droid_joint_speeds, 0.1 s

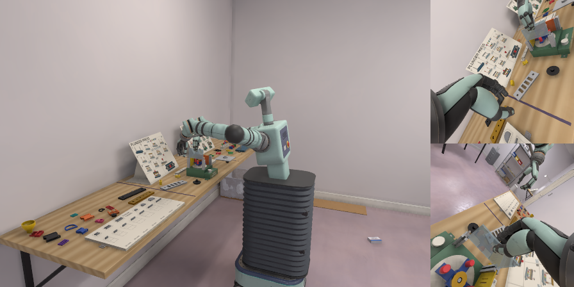R joints 81 20 -33 75 112 -104 -2, 542 59 197, 2 4 -100, -5 100 4, 0, tips 13 34 105, 20 46 105, 6 45 106. L joints 119 113 -103 113 128 -61 8, 465 388 251, 0 0 -100, -88 48 0, 23, tips 12 -22 105, 20 -57 105, 6 -57 105. Torso joints 189. Base. Camera -335 1812 687, 38 -90 -22, -92 -39 1

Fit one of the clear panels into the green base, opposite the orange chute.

[-0.04, -0.01, -0.01, 0.01, -0.04, 0.03, -0.03, 1.00, 0.000, 0.000, 0.000, 0.000, 0.000, 0.000, 0.000, 0.000, 0.000, 0.00, 0.00, 0.00, 0.00, 0.00, 0.00, 0.00, 0.72, 0.000, 0.000, 0.000, 0.000, 0.000, 0.000, 0.000, 0.000, 0.000, 0.000, 0.000, 0.000, 0.00]
